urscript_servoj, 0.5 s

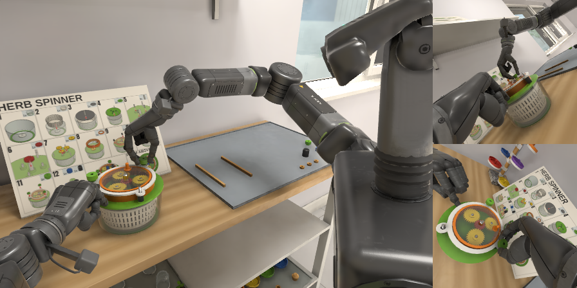R joints 130 44 -107 97 89 -63 39, 580 -174 131, 0 0 -100, 96 28 0, 15, tips 14 31 124, 25 59 126, 7 62 126, -10 40 59, -21 39 54. L joints 102 38 -102 85 13 33 76, 578 -9 96, 15 -75 -64, -12 63 -77, 0, tips 21 -44 80, 17 -51 125, 6 -44 74, -10 -40 66, -22 -39 60. Torso joints 176. Base. Camera 182 385 467, 30 -86 -40, -94 -34 2
servoj([2.2738, 0.7736, -1.8613, 1.7015, 1.5571, -1.0919, 0.6867]) # right
rq_move(215) # right
set_thumb([0.014, 0.031, 0.124]) # right
set_index([0.025, 0.059, 0.126]) # right
set_middle([0.007, 0.062, 0.126]) # right
set_ring([-0.010, 0.040, 0.059]) # right
set_little([-0.021, 0.039, 0.054]) # right
servoj([1.7843, 0.6590, -1.7734, 1.4757, 0.2276, 0.5837, 1.3200]) # left
rq_move(255) # left
set_thumb([0.021, -0.044, 0.080]) # left
set_index([0.017, -0.051, 0.125]) # left
set_middle([0.006, -0.044, 0.074]) # left
set_ring([-0.010, -0.040, 0.066]) # left
set_little([-0.022, -0.039, 0.060]) # left
set_torso([0.176])
set_base([0.000, 0.000, 0.0000])

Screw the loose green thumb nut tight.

servoj([2.3534, 0.4477, -1.9959, 1.5696, 1.4890, -1.6097, 1.8137]) # right
rq_move(254) # right
set_thumb([0.019, 0.053, 0.116]) # right
set_index([0.022, 0.047, 0.121]) # right
set_middle([0.005, 0.049, 0.119]) # right
set_ring([-0.010, 0.042, 0.057]) # right
set_little([-0.021, 0.041, 0.051]) # right
servoj([1.7828, 0.6574, -1.7760, 1.4737, 0.2250, 0.5821, 1.3192]) # left
set_index([0.017, -0.050, 0.124]) # left
set_middle([0.006, -0.043, 0.074]) # left
set_ring([-0.010, -0.041, 0.067]) # left
set_little([-0.022, -0.039, 0.059]) # left
set_torso([0.175])
set_base([0.000, 0.000, 0.0001])
